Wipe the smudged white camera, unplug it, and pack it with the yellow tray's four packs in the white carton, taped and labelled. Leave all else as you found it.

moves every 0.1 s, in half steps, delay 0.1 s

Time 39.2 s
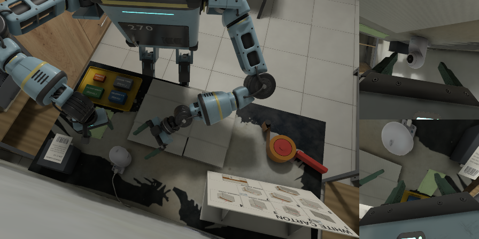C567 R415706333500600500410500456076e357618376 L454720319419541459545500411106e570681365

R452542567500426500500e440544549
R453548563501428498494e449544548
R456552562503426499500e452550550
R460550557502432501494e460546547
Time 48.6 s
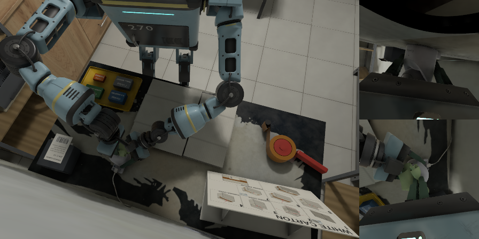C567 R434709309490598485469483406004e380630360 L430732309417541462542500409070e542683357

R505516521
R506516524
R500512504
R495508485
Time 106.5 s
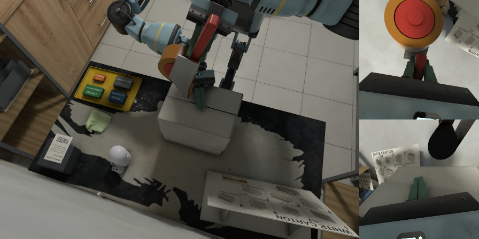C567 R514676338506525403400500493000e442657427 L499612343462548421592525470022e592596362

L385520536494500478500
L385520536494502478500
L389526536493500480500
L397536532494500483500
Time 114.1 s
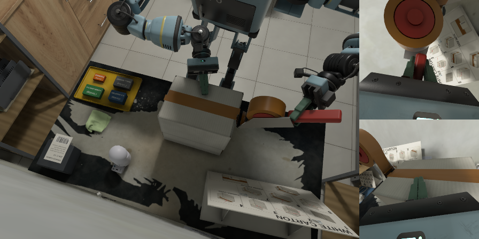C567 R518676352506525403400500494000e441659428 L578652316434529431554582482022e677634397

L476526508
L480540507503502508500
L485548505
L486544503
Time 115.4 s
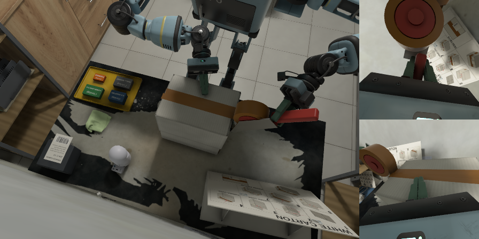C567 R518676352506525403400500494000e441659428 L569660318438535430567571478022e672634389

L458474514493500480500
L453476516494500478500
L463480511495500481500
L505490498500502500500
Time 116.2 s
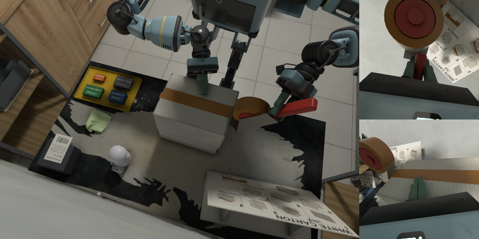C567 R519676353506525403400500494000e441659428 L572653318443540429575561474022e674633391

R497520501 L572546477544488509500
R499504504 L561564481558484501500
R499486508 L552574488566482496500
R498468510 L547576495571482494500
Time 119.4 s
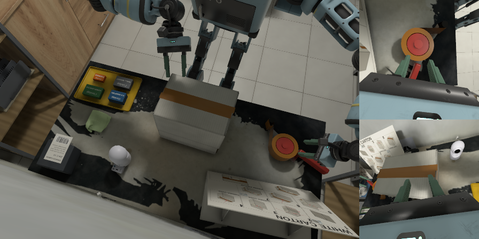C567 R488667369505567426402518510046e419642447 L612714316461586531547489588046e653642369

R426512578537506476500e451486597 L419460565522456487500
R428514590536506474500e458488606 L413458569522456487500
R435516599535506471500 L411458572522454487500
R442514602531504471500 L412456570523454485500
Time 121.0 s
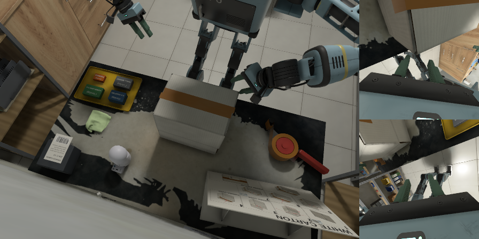C567 R461683427547582467427557537046e412635519 L549683365453582533440443556046e649630365

R500496500 L500494500
R500480500e502488501 L498478499497500501500e503512503
R501460498497500501500e503474503 L499458497e503516510
R499446497e505466504 L501446498497500501500e499506513
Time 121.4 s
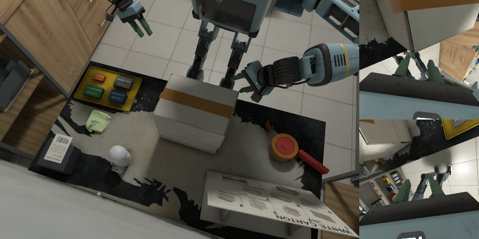C567 R461677427546582466426557536046e412632519 L549678365453582532440444557046e649632366

R500448500e505466504 L500446500e497496514
R500454500500500500500e506470502 L499454502e494492515
R500460500e506478502 L499462502e492494516
R499470502e508486501 L499470502e490498520
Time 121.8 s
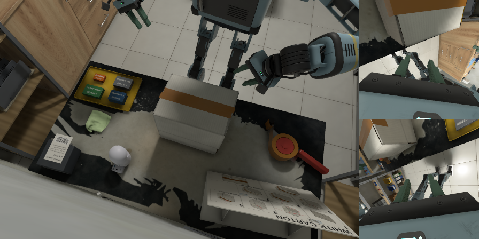C567 R461666427546582466426557536046e413625520 L549666365453582531440444557046e648630370

R500488500503500499500e509498499 L500490500503500499500e487506523
R502504501505500498500e506508496 L500506500505500498500e488520515
Re501510496 Le493520506
L500508500
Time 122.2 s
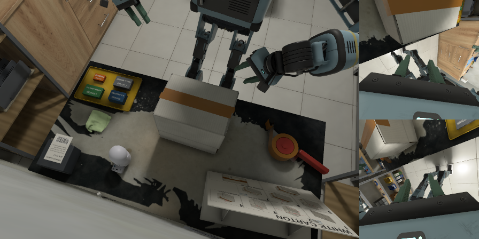C567 R461666427548582468427557538046e414626519 L549667365454582534439443556046e646633373

R498492499
hold
B501500502
B510500511
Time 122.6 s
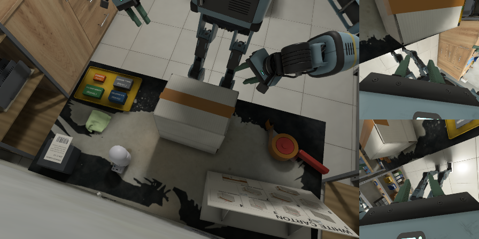C567 R461666427547582468427557537046e414626519 L549666365453582533440443556046e646633373

B525500526
B540501540
B551501550
B556501555
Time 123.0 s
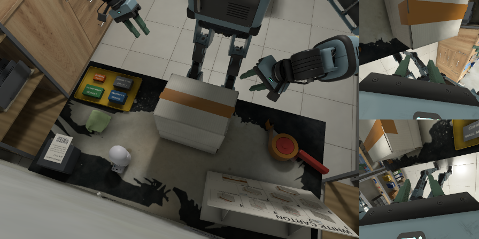C567 R460665403551582473423557529046e404626489 L555666351450582527434443549046e650633370

B554502554
B547502548
B536501537
B522500523
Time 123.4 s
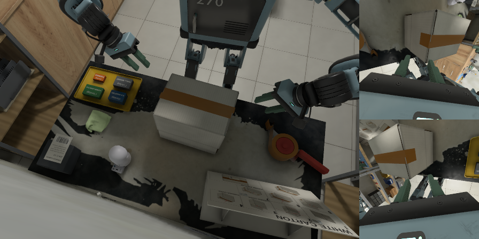C567 R464666369554582481420557517046e395626447 L565666332446582520427443538046e657633366

hold
hold
L501496509
hold
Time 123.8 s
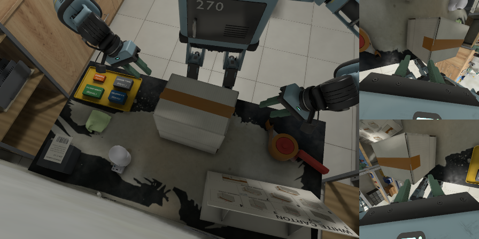C567 R464665368554582481419557516046e395626444 L566665333446582519427443538046e657633366

hold
hold
hold
hold
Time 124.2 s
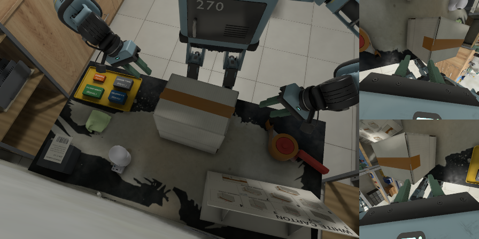C567 R464665367554582482419557516046e395626443 L566666332446582519427443538046e657633365

hold
hold
R506524502485496483500 L493524506500504522500
R512548507473492466500 L487548512499510545500
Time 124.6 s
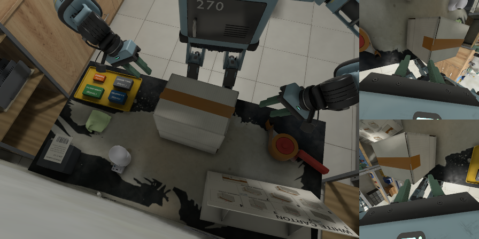C567 R465667367559578479422562512046e394625446 L566668332441579520431439539046e659635367

R513554510468492461500 L487556516499512551500
R509546506468494466500 L489548513499510547500
R505544504469494469500 L489544511498508542500
R505544504471494469500 L487542510498506542500
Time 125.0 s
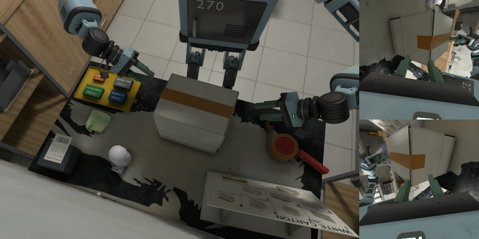C567 R467677369576557469439579494046e394622452 L564678335421557524456421543046e662643374

R508544507472492467500e509554506 L489544513499508545500
R509548510469492464500e516580508 L490548515499510547500
R509552510463492462500 L490552515500510549500
R520564504465492463500 L477564519500510549500
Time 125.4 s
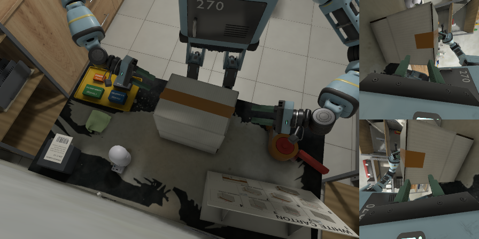C567 R469690371591523464465588469046e398639455 L561690338407523530493411546046e656660382

R538578496468492466500 L458580524498510549500
R556578490477494476500 L444578527498508533500
R562562484489498489500e563596486 L438562527e440544500
R555538481e552566495 L446536522499500502500e464520499
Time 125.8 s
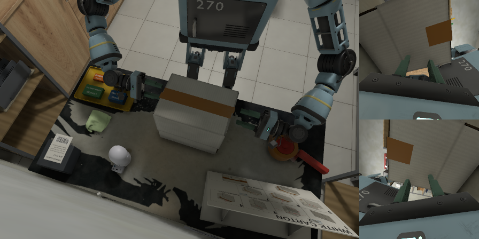C567 R478704370594500466483587453046e409662453 L552704342406500534517413547046e643674384

R542520486e537542500 L459518516e478512500
R525504491e520522499 L475506509
L478506511
R522502498
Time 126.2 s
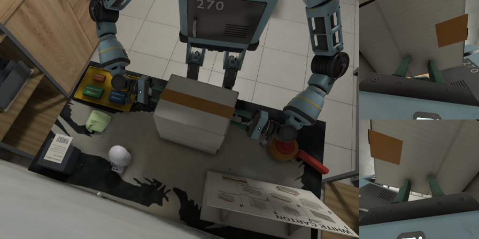C567 R483708367594500465482586453045e416671453 L547707344406499533517413547046e638677383

hold
hold
R519490497506496496500 L481492510503502497500
R515468495511496494500e499500502 L483472506510502496500
R513444490529496488500e497496503 L484448498528500490500
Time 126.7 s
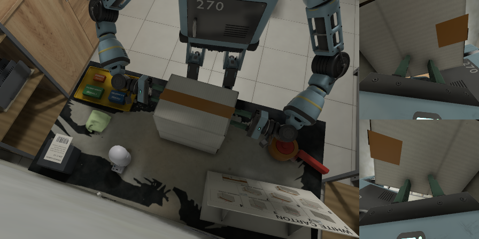C567 R483707367593501464482588456046e416671453 L547706344406500534516412545046e638677383

R513432484549496481500e497494497 L484434492549500481500
R511436477562496475500e502500490 L484438487562500475500
R510448474569496473500e498500482 L481452484569500473500e504482480
R510464476571496472500e499504476 L481468484570500474500e496492483
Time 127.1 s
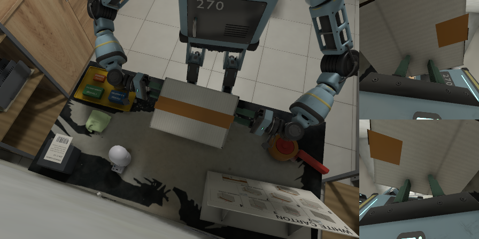C567 R482694363594501465496600492046e415669454 L546694340406500533503400508046e643671380

R510478476569496473500e500502472 L482480484569500473500e488500487
R510492474567496473500e507510471 L482494484567500473500e482500486
R508508473569496473500e512514470 L482512484569500473500e474508490
R510524474570496474500e519522469 L482530484571500472500e468512489
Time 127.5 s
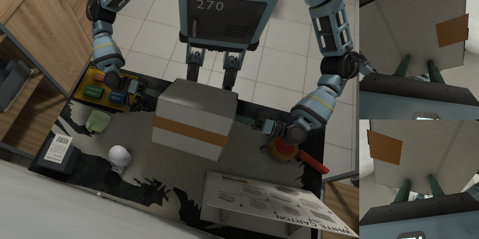C567 R481692357594501466517585550046e415670448 L545692335405499532484415450046e640670376

R510538474569498473500 L482542484569500473500e461518491
R510530476568498475500e521520469 L482534486569502473500e464512488
R508508473570498476500e512510470 L480512486569502473500e474504485
R508482473568498475500e506502474 L481486484569502473500e484494485
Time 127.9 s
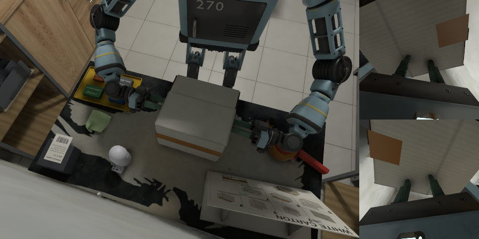C567 R480698352594501467528550582046e418673444 L544698330405499532473450418046e635672374

R510466474569498473500e498494473 L482470486569502473500e490492487
R510466474569496473500e501496475 L482468486569502473500e492492488
R510476474570496476500e502500473 L482480486569502473500e487492484
R510492474570498476500e505502472 L482494484570502474500e478498485
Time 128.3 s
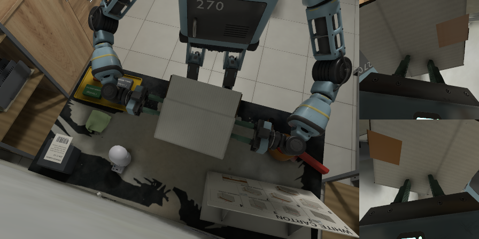C567 R479693346595501467532489594046e417671438 L544693324405500531470511405046e633670371

R508506473570498476500e514508471 L482508486570502474500
R508522473570498474500 L480524486570502474500e461504485
R509534471570498476500e527518464 L481536484570502476500e450508485
R511528478552498482500e526518474 L482532491552502482500
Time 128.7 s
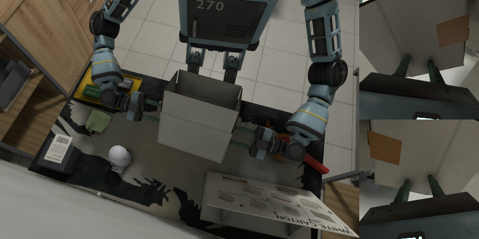C567 R478698341595501468525438574046e420673432 L543698319405500530476562425046e626670368

R513510490
hold
hold
R514498497
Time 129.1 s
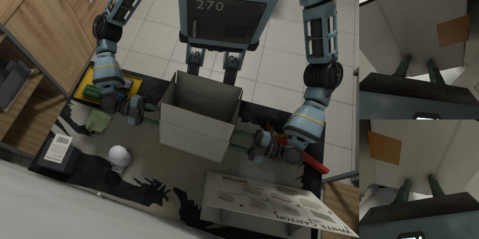C567 R478700340595501468523430568046e422674431 L543700318405500530479570432046e624670367

R514498497501498498500 L486500507502504501500
R513514490517498494500 L486516503517504494500
R511542483540498486500 L483542495540502486500e442508490
R511552483540500486500e536522469 L481552493542502486500e426506486
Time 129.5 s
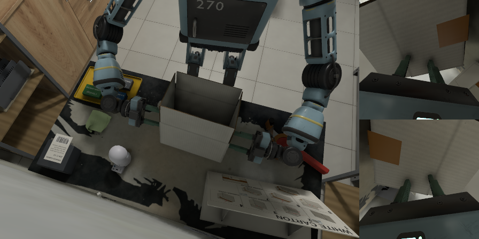C567 R478702339595501469520423561046e422675429 L543703318405500530481577439046e622670366

R511546487524500492500e536524480 L483546500524502492500
R503526497e520512487 L493526502
R490504504503500499500e501498498 L509504499503504499500
R476476508e478486511 L524474492
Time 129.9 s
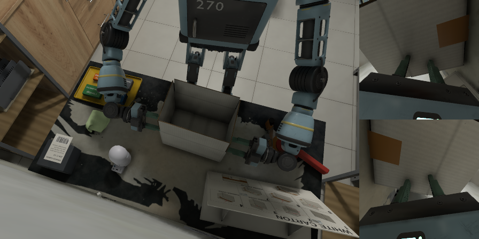C567 R477710338595500469515414548046e428678425 L543711316405500531484586452046e609670363

R463452511 L537452489
R461430512 L539434488
R463422513 L537422489
R473444509 L527442491
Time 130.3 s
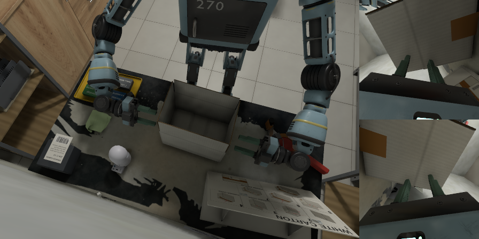C567 R470699340595500469516413547046e421674429 L550699314405500531485587453046e620669364

R488476504 L512476496
hold
hold
L500498500
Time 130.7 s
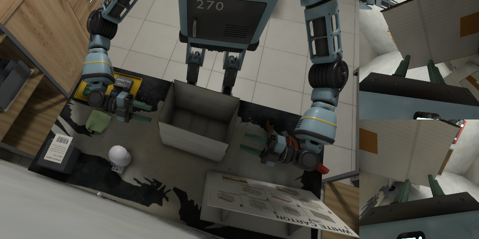C567 R467694341595500469516413547046e417670432 L552694313405500531485587453046e626667365

hold
R497502503496496505540 L500498500494500500460
R484510518479486520540 L503492503467506498460
R470520531464476537540 L504486506439512495463
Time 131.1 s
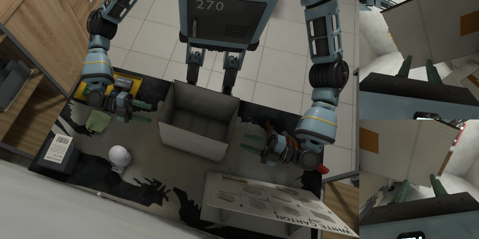C567 R467694342596503471518416551062e417670431 L552694314405502532485584448030e626667365

R465524540456472545532 L506482507428514493500
R465524540456470545500 L506482507428516493500
R463526539457466543500 L507482505429518495500e536474497
R462526537458464541500 L507482503429520495500
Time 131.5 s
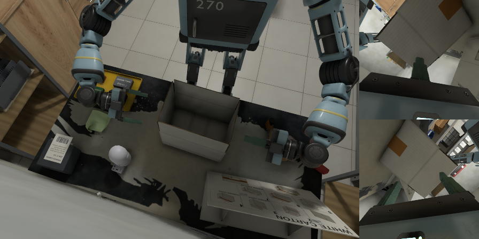C567 R458700351594532490526450582101e411663431 L553689315411529534479540411000e635661364

R462524537459462540500 L507482503431524494500
R459522538459458538500 L509480504434530493500
R459522538463454535500 L509480506436532492500
R459522538466450532500 L507480503436536492500
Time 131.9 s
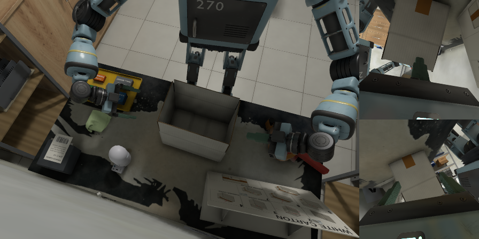C567 R450705359584554502510480597101e408659432 L555685316419549532463499407000e639657364

R459522538467446530500 L507482503439540491500
R457522537469444529500 L509480504442542490500
R457520539473442526500 L509478504444546489500
R457520539476440523500 L509478504446550489500
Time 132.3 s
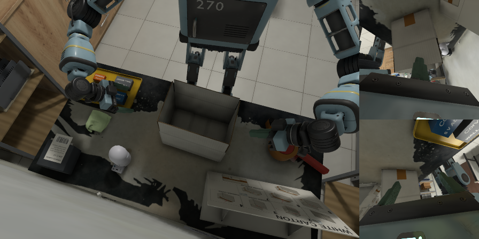C567 R440710368562576520465504594101e405654433 L557680317435571527432461438000e641650361

R456520536480438522500 L510478502451552489500
R456520536483436521500 L512478503454554486500e497466481
R456518536486434518500 L510476502455556484500
R456516536489434517500 L510476502457558483500
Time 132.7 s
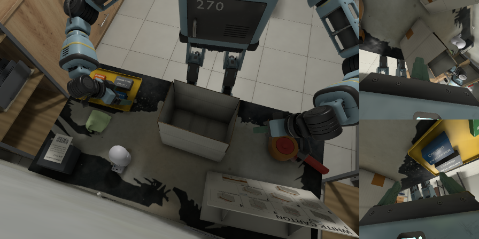C567 R431714375539586531429507570101e404651433 L559676318451584521413454481000e641645358

R456516536492434516500e489480506 L510476502459558484500
R460516531492440514500 L508478501463552485500
R476508516494466509500 L506488500478530489500
R494502504499490504500
